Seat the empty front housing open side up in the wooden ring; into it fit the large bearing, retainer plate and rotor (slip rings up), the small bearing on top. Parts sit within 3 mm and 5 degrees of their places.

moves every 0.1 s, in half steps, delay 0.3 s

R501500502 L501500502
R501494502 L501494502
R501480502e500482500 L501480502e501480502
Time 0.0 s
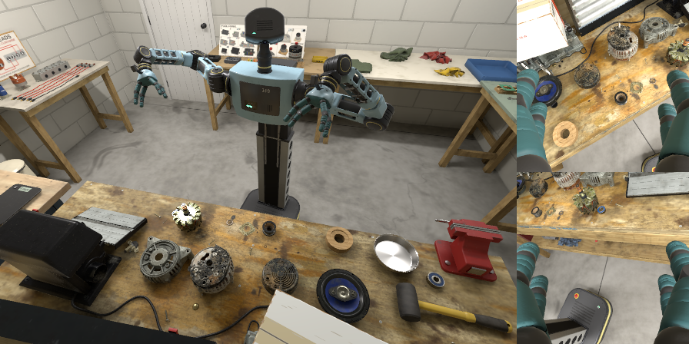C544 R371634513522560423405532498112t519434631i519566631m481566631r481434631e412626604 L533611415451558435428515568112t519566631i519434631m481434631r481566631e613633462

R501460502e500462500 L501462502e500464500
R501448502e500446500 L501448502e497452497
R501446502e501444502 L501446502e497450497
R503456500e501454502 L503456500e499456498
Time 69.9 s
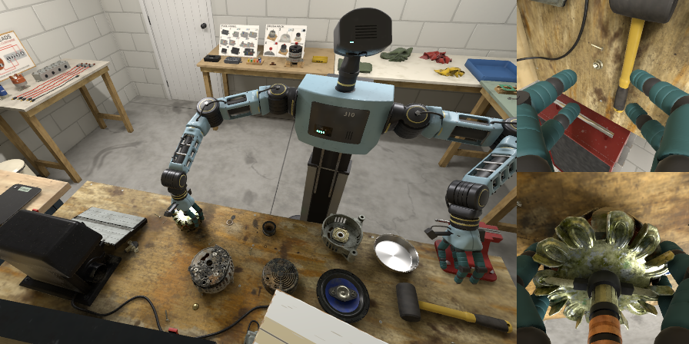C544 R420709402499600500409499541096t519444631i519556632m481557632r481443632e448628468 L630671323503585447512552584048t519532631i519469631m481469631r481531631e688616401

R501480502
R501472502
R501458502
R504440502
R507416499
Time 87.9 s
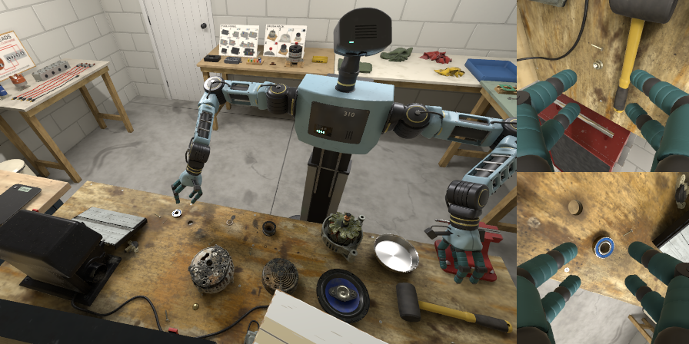C544 R416697415459588476419453465045t518470631i519531631m481530631r481469631e451620499 L630671323503585447512552584048t519532631i519469631m481469631r481531631e688616401

hold
hold
R494506500505500493500
R486512499508500485500
R475522495513500476500
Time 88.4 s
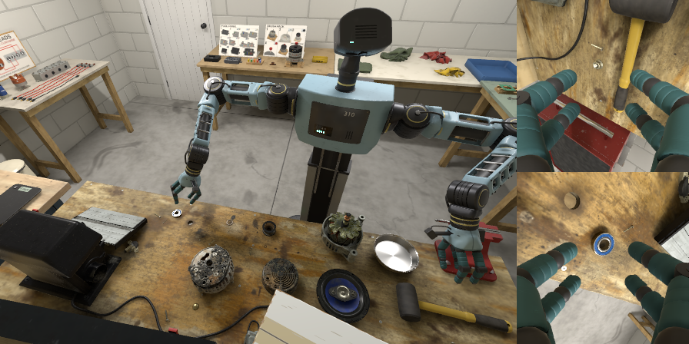C544 R415697416459588476419453465045t518470631i519531631m481530631r481469631e451620498 L631671323503585447512552584048t519532631i519469631m481469631r481531631e688616401

R468528493517500470500
R464532491520500465500
R463534490521500463500e481510416
R462536493522500461500e484512401
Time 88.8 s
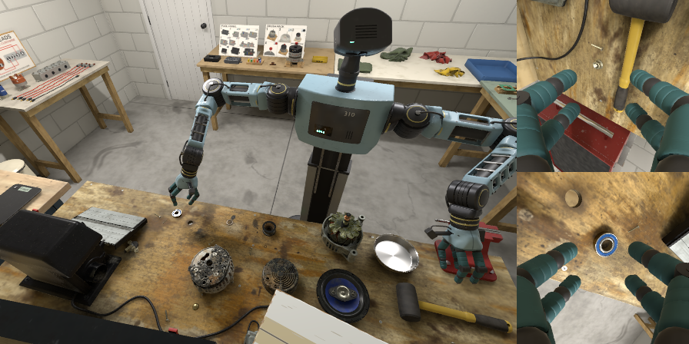C544 R412701415469593482415464463045t518469631i519531631m481530631r481469631e450621493 L631671323503585447512552584048t519532631i519469631m481469631r481531631e688616401

R463536490519500463500
R469540492515500469500
R476548494512500477500
R485550497508500485500
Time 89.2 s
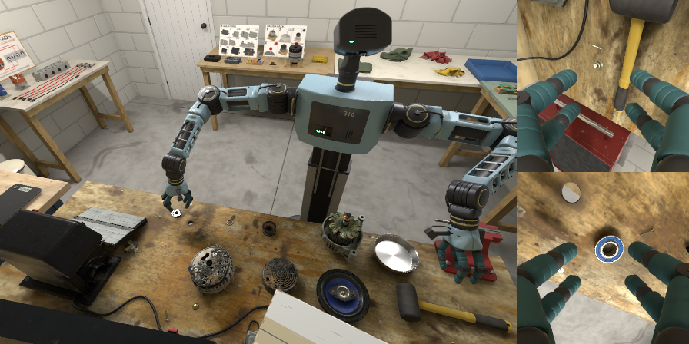C544 R407707414489599494409488459045t518469631i519531631m481530631r481469631e447623479 L630671323503585447512552584048t519532631i519469631m481469631r481531631e688616401

R493548501
R498534501
hold
hold
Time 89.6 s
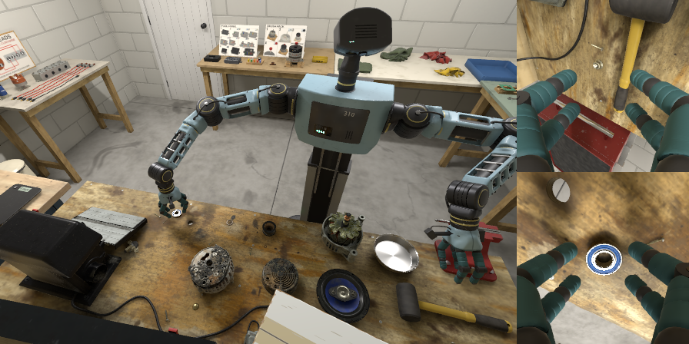C544 R404715413501600500409501459045t518469631i519531631m481530631r481469631e448628467 L630671323503585447512552584048t519532631i519469631m481469631r481531631e688615401

hold
hold
hold
hold
hold
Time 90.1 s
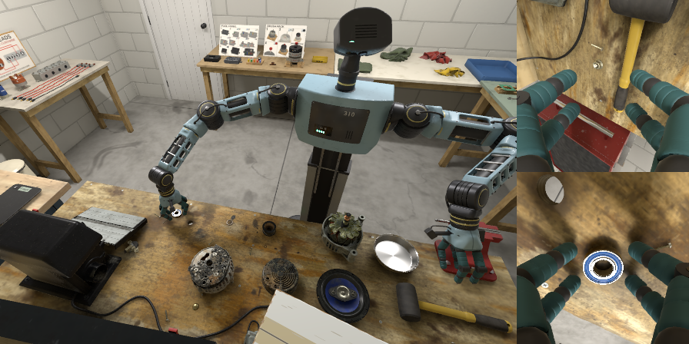C544 R404717413501600500409501459045t518469631i519531631m481530631r481469631e448629465 L631671323503585447512552584048t519532631i519469631m481469631r481531631e688615401

R504498502
hold
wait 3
Rt500504500i500496500m500496500r500505500
hold
